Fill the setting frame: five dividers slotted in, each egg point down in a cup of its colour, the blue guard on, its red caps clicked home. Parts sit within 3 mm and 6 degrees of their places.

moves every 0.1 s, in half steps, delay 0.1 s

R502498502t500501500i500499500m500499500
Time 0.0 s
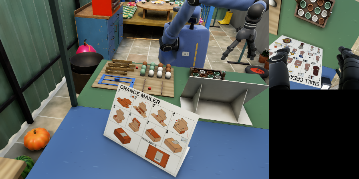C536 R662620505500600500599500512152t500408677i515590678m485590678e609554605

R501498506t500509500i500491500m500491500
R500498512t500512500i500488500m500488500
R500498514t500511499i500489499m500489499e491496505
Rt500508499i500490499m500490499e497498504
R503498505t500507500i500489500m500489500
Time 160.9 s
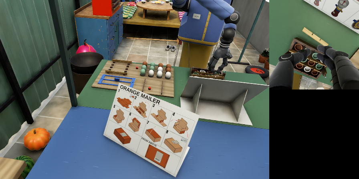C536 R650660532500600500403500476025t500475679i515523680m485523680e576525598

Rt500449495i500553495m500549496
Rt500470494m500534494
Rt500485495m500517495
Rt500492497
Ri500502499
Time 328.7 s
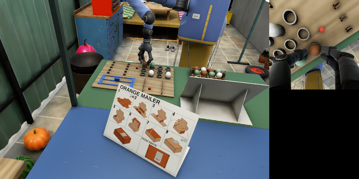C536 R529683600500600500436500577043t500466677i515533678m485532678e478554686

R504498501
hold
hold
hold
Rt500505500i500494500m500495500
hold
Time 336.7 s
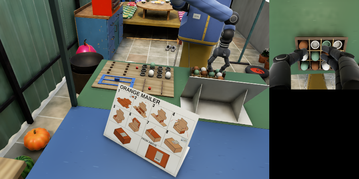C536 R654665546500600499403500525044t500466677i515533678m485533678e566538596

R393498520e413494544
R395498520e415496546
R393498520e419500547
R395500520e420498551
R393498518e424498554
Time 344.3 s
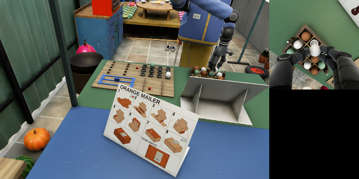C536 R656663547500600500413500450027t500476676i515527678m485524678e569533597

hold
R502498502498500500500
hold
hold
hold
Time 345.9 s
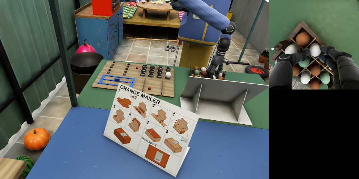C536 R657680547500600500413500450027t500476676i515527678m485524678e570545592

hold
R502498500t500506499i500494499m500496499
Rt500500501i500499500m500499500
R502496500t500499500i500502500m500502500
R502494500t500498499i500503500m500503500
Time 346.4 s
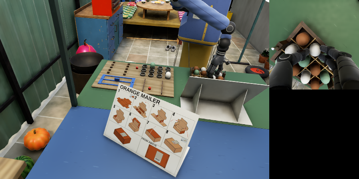C536 R657680547500600500413500450030t500474677i515527678m485525678e570545592

R502484500t500497499i500504500m500504500
R502468502t500493500i500506500m500507500
R493446507i500504500m500505500
R479432513500502500500t500495500i500501500
R451440526502506500500
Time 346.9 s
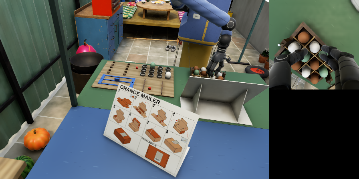C536 R655672548500600499413500450042t500468677i515533679m485532678e568541594

R422460539502510500500
R405480546500512500500
R400492549500512500500e408490551
R400498549502512500500e411492553
R402498548502512500500
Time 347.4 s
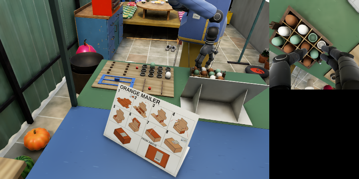C536 R630665559501600499409500459044t500466677i515532678m485532678e544533608

R404498548502512500500
R402498548502510502500
R400500549502510502500
R402500548500512500500e420500571
R402498548500512500500
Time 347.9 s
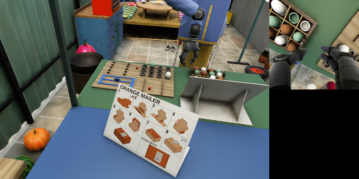C536 R604666571501600499405501469044t500466677i515532678m485532678e521534625

R402496548502512502500
R402498550502512502500
R402498548502512500500
R402498548500512500500e433508592
R402498548500510502500e439506593
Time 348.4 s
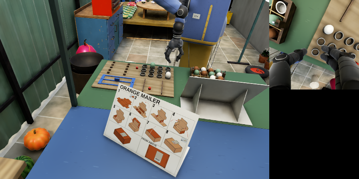C536 R577666583501600499402501479044t500466677i515532678m485532678e501535648

R402498550500510502500e443510594
R404500548502512502500e443516594
R409504545502512500500e450520589
R416510540502510500500e457522580
R433518533500508502500
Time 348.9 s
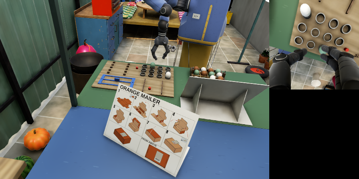C536 R554667594501600500401501488044t500466677i515532678m485532678e489537667

R455526525
R479526513
R493520503
hold
hold
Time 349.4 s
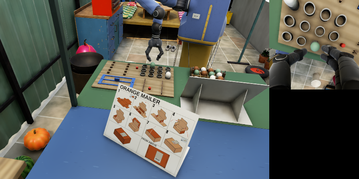C536 R545673598501600499400500491044t500466677i515532678m485532678e484543676

hold
R504498503
hold
hold
hold
R502504500
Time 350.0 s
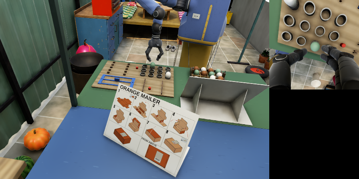C536 R546673598500600499400500491044t500466677i515532678m485532678e484543676

R500512500
R500524500502502500500
R500530500
R502530500
R502524500
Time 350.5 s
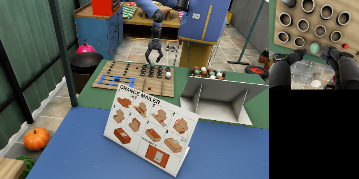C536 R545679598500600500400500492044t500466677i515532678m485532678e484546674

R502518502e498508498
R502512500e498506500
hold
hold
hold
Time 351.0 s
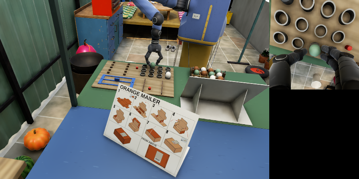C536 R545683598500600500400500492044t500466677i515532678m485532678e484548672

hold
Rt500504500i500495500m500496500
Rt500505500i500494500m500495500
R502498500t500505500i500494500
Rt500505500i500494500m500495500
Rt500505500i500494500m500495500
Rt500499500i500499499m500495500
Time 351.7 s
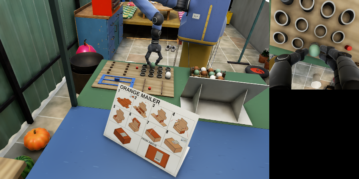C536 R545683598500600500400500492033t500471677i515527679m485527678e484548672

Rt500499500m500495500
Rt500502499i500497499m500499500
Rt500508498i500494499m500498499
Rt500512497i500491498m500496498
R504494501m500495498
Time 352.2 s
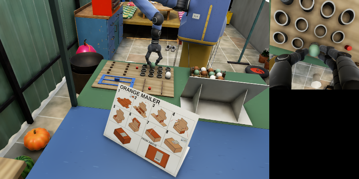C536 R545683598500600500400500492030t500472677i515525678m485524678e484548672

R504482503t500509497
R504464503m500494498
R504438501500498500500t500509497
R509418497t500510497i500490497e507460519
R529408487500494500500t500511497i500489497m500493498e518448501
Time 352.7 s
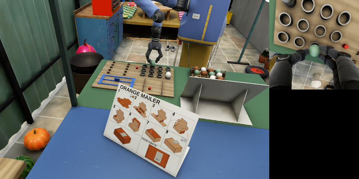C536 R545676598500600500400500491029t500473676i515526678m485523678e484545675

R555412473500490500500t500512497i500488497m500492498e529448475
R580436459500486500500e541458440
R596464452502486500500t500512496e547470417
R604486449502486500500e551482405
R606494450500488500500e555490404
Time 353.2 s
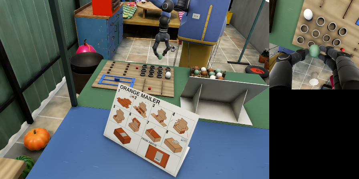C536 R560658590500600500402500482028t500473677i515525679m485523678e493532665

R604496449498488500500e557494408
R605496447498488500500e560494411
R606498450498486500500e564498412
R607498448500486498500e568500414
R605496447500488498500
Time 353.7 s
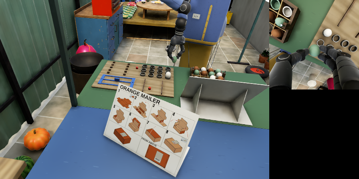C536 R587658577500600500404500471028t500473677i515525679m485523678e510529640

R604496449498488500500
R606496450498488500500
R605496447498486500500e580504429
R605496447498486500500e583502433
R604498449498488500500e584504438
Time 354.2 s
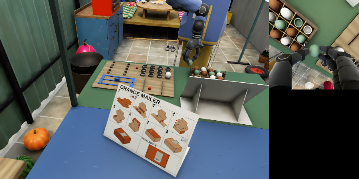C536 R614658563500600500408500460028t500473677i515525679m485523678e532528619

R602502451498488498500e583510442
R593508455498488498500
R573518464498492500500
R553526475498494500500
R529526487
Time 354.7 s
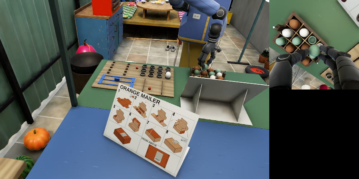C536 R638660551500600500413500451028t500473677i515525679m485523678e553530604

R511520498
R502512502
hold
hold
R504496501
